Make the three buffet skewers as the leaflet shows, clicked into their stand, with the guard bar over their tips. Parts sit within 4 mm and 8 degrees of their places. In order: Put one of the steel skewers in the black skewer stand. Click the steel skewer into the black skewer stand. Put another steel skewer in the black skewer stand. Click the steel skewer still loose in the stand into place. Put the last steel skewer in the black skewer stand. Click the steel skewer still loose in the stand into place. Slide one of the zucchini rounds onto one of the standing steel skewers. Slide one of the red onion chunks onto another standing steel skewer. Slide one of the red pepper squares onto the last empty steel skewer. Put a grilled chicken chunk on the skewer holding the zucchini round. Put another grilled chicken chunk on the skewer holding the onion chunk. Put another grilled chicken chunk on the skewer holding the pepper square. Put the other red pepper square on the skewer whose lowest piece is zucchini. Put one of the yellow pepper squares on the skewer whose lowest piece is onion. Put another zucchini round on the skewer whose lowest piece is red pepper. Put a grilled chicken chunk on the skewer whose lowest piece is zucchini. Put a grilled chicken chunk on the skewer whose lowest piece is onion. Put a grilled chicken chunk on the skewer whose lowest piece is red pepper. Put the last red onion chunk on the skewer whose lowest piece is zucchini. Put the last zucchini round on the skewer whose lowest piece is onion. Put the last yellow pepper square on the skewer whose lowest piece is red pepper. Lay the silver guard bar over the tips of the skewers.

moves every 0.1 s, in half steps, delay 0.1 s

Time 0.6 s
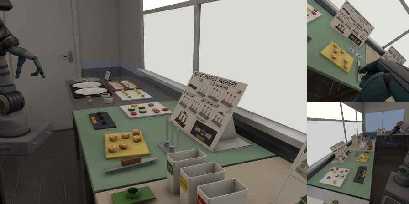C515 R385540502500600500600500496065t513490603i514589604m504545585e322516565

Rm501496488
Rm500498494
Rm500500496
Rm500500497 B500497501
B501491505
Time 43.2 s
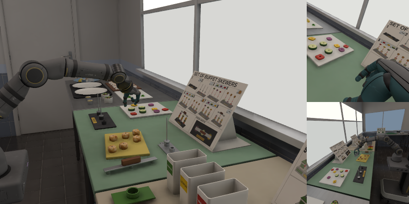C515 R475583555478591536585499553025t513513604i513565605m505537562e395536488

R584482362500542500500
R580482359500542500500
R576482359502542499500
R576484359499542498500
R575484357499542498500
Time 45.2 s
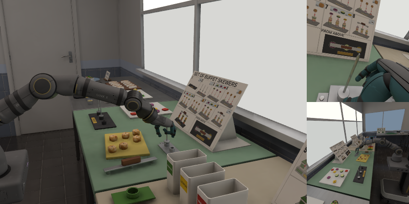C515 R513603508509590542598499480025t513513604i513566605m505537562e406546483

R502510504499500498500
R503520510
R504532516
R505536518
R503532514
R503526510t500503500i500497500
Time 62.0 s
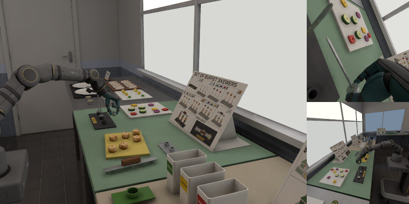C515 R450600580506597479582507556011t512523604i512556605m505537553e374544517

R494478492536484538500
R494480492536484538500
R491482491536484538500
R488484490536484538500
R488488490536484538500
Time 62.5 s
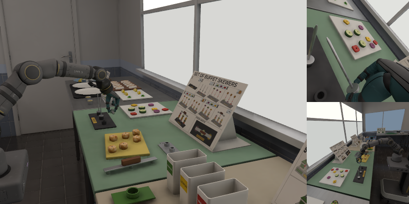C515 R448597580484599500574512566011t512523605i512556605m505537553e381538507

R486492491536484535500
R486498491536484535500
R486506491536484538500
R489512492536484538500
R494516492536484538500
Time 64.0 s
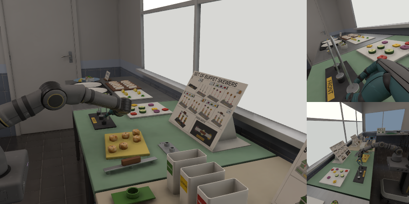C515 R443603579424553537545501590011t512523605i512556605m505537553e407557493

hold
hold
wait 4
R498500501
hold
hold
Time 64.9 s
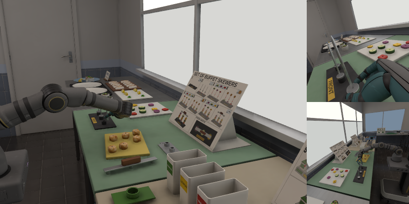C515 R443604579423550538544500590011t512523605i512556605m505537553e408559493

hold
hold
R492498502501498502500
R483500507500498504500e493494508
R474500511502500508500
R472502512502500508500
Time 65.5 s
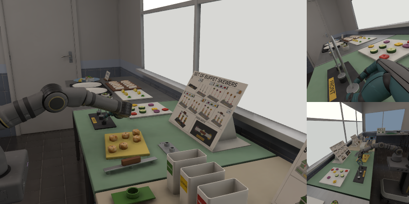C515 R441604580422549538544500590011t512523605i512556605m505537553e408559493

R480504508
R487506505
R494512501501500502500
R497516499
R499520498
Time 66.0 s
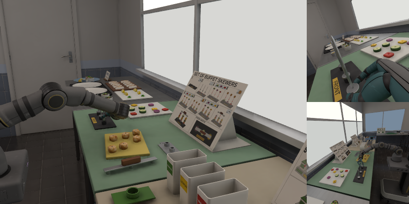C515 R438606581420547538544501590011t512523605i512556605m505537553e407558494

R499520498
R499520498
R501516497t501508498i501493498
R502512499t500503500i500498500
R502508499t500499500i500501500
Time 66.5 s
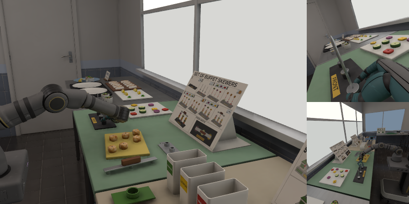C515 R438609581420546539544501590012t512522605i512556605m505537553e408560494

Rt500499500i500501500
Rt500498500i500501500
Rt500498500i500502500
Rt500496500i500504500
Ri500503500m500500501
Ri500501500m500499505
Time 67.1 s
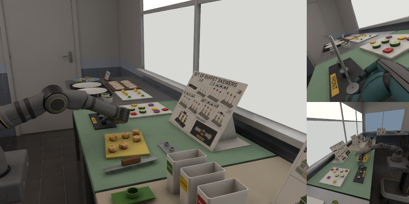C515 R438610581420546539544501590018t512519605i512560605m505537553e408561494

R499498498499500498500t501499500m500500505
R499496498494500489500t501500500m500500505
R497492499490500476500m500500505
R497490499485500467500m500499503
R496488500482500462500m500500503
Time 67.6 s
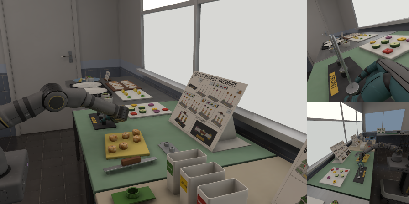C515 R438610581423552537544501590019t512517605i512561605m505537560e408559494

R496486500481500458500
R496486500481500458500
R496486500481498458500
R496488502481498458500
R496488502481500458500
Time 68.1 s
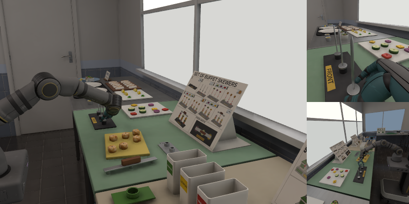C515 R437609581440574529544500590019t512517605i512561605m505537562e402548495

R495488503481500458500t500504500i500497500
R494486501483500464500t500509500i500491500
R494484501486500469500t500503500i500497500
R497486499t500507498i501493498m500500499
Rt500504500i501495500m499500500
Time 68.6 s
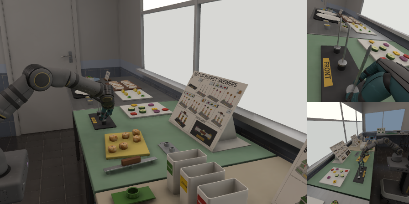C515 R437607582459589520544500590011t513523605i512556605m505537562e394540497

R500500500497500495500
R498508501t500502501m500500501
R498514501t500502499i500498499
R496518500t501507498i501493498m500500499
R496520500t500502500i500499500m501500500
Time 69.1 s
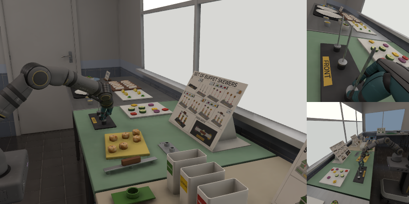C515 R437607582462591519544500590004t513527604i513551605m505537563e392539497

R496524500t500503499i500497499m500500499
R496524500t500507498i500493498m500500498
Rt500509497i501491497m500500497
Ri501490497
Rm500500497
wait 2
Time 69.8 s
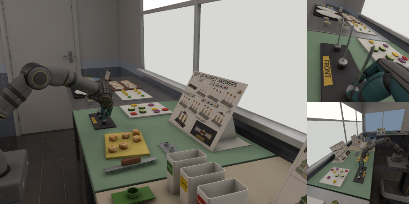C515 R437608582463591519544499590004t513527604i513551605m505537558e393539497

R496506500t500507498i501493498m500500499
R496486500t500497500i500503500m500500501
R496448500t500485500i500515500m500500502
R497406499t500481501i500519500
R504368498t500484500m500500502
R509354500m500500503
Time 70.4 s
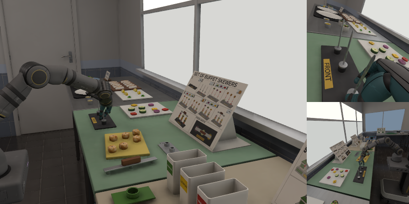C515 R436603582462591519544500590020t513517605i513563606m505537559e391538497

R524358508
R540376513
R554420517
R558470517
R549532515
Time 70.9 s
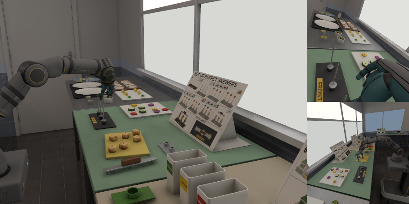C515 R441579584462591518544500590032t513508604i513570605m505537562e391538498

R538576512
R523590506
R513578502
R506552499
hold
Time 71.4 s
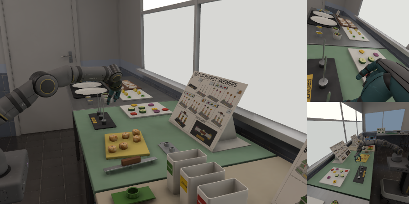C515 R448589586462591518544500590032t513508604i513570605m505537562e397548502

hold
hold
hold
hold
hold
B507504500
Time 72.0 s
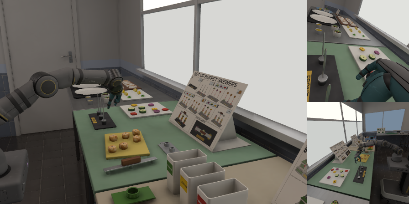C515 R448592586462591518544500590032t513508604i513570605m505537562e397548502

B518510500
B532518500
B542524500
B551529501
B555532501
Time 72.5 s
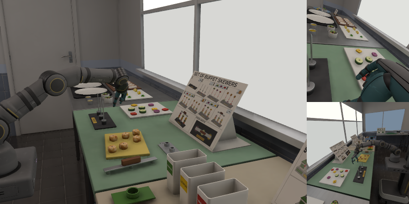C515 R456592595462591519544500590032t513508604i513570605m505537562e405548511

B556532500
B552530500
B546526500
B536521500
B524514500
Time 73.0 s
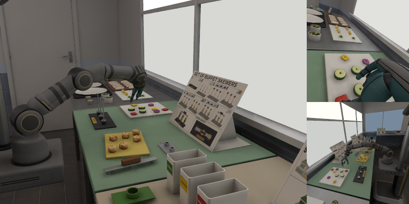C515 R476592619462591518544500590032t513508604i513570605m505537562e425548534

hold
hold
hold
hold
hold
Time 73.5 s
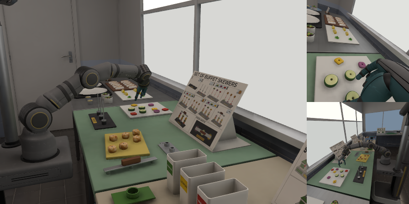C515 R480592624462591519544500590032t513508604i513570605m505537562e429548539

hold
hold
R501494497500504500500
R501490497500512500500
R505486497500524500500
R508488498500536500500
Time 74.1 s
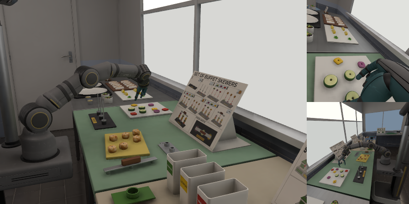C515 R480592624463591519546500589032t513508604i513570605m505537562e429548539

R512496496500544500500
R513506495500550500500
R512514496500552500500
R512518496500554500500
R507520496500554500500
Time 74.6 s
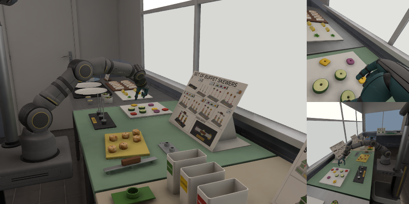C515 R482592624469591529570500572032t513508604i513570605m505537562e423540538

R507520496500554500500
R504520495500554500500
R504522495499554498500
R503520496501554497500
R501522497501554497500
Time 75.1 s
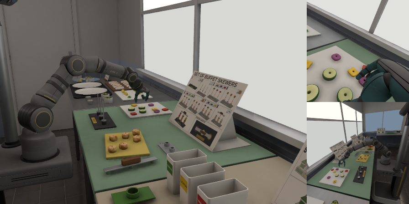C515 R484596624481591538590501544032t513508604i513570605m505537562e415536540

R502520499502554499500
R502522499500554500500
R499522498500554500500
R499520498500554500500
R497520499499552498500
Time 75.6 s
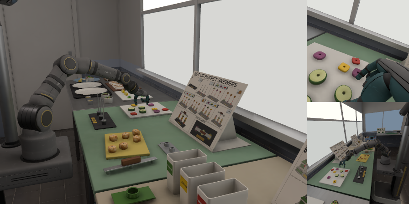C515 R484601624495591542599501511032t513508604i513570605m505537562e405537549

R499518498499550498500
R498516501501542497500
R500514500501530497500
R500510500501518497500
hold
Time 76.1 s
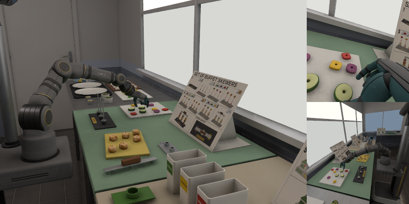C515 R484604624507591542599500483032t513508604i513570605m505537562e396544557

R499502498500504500500
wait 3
R502500499
R502502499
R504512503
R505522509
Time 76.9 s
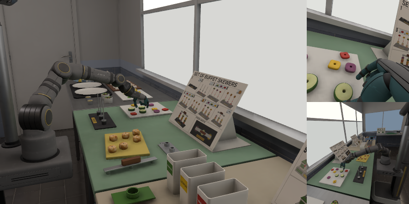C515 R484605624508591542598500481032t513508604i513570605m505537562e395546559

R506532512
R506536515
R505534513
R504528512t500504500i500497500
R504518507t500506500i500495500
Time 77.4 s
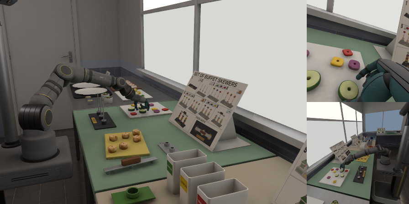C515 R485610626508591541598500481032t513508604i513570605m505537562e396550561

R502512504
R501504502501500502500t500505500i500495500
Rt500504500i500495500
Ri500495500
Rt500502500i500497500
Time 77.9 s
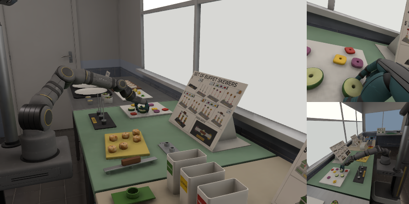C515 R485612627508591542598500481024t513514604i513565605m505537562e397551561

Rt500503500m500500498
Rt500504499i500496499m500500497
hold
Rt500504500m500500497
Re510492493
Re519486488
R501496497e521480484
R499480498e518476482
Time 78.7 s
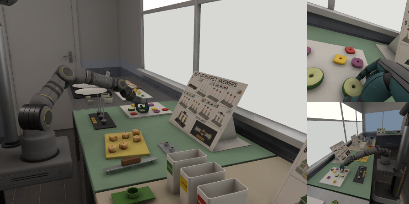C515 R485612627508591542598501481023t513515605i513564605m505537558e398551561

R489458497e501468481
R463428494e475452474
R431408493e448436469
R401400491
R381402488
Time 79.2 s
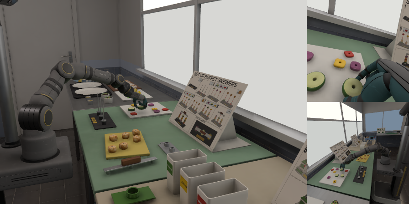C515 R481605627508590542598500481023t513515605i513564605m505537557e397544557

R370408484
R362414482
R357420482
R356424483
R353430482
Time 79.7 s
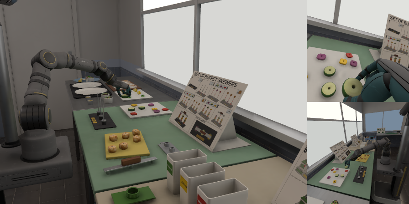C515 R458588625508590542598500481023t513515605i513564605m505537557e381531547

R354438484
R357454482
R372474483
R403500487
R437516492
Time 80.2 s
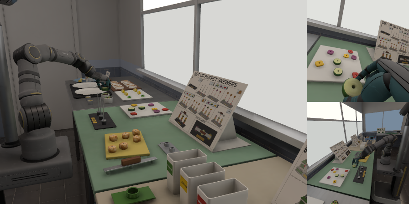C515 R431577622508590542598500481023t513515605i513564605m505537557e370524534

R468518494
R487512498
hold
hold
hold
